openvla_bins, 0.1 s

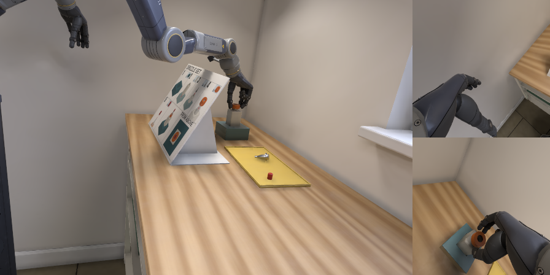R 119 -131 1158, -13 94 31, 79 -9 61, 42, tips 15 19 125, 24 76 125, 6 75 125, -10 41 64, -22 40 58. L -467 -340 1062, -11 95 30, -1 30 -95, 96, tips 15 12 123, 21 -106 124, 4 -106 125, -13 -107 122, -28 -104 102. Base. Camera 1184, 12 -95 -30

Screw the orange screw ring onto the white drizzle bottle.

128 128 128 123 160 138 90 128 130 128 128 126 128 128 126 128 128 128 128 129 127 129 128 128 128 128 128 128 255 128 128 128 128 128 128 128 128 128 128 128 128 128 128 128 128 128 128
